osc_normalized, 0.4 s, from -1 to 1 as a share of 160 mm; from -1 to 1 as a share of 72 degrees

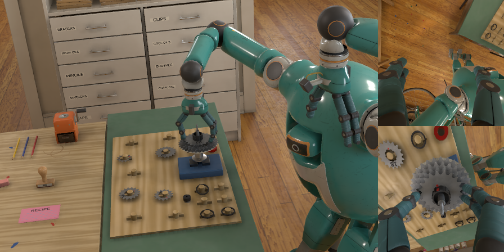R 340 -329 146, -1 2 -100, -76 65 2, 83, tips 0 -51 146, 12 49 147, -12 49 147. L 302 320 470, 0 0 -100, 0 -100 0, 126, tips 0 75 145, 12 -74 147, -12 -74 147. Base. Camera 1024 1226 1092, -34 -81 -47, -90 42 -7

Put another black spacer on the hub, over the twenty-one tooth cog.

[0.000, 0.001, 0.009, 0.000, 0.000, 0.000, -0.39, 0.000, 0.000, 0.000, 0.000, 0.000, 0.000, 0.000, 0.007, 0.000, 0.000, 0.000, 0.000, 0.000, 0.000, 0.000, -1.00, 0.000, 0.000, 0.000, 0.000, 0.000, 0.000, 0.000, 0.000, 0.000, 0.000, 0.000, 0.000]
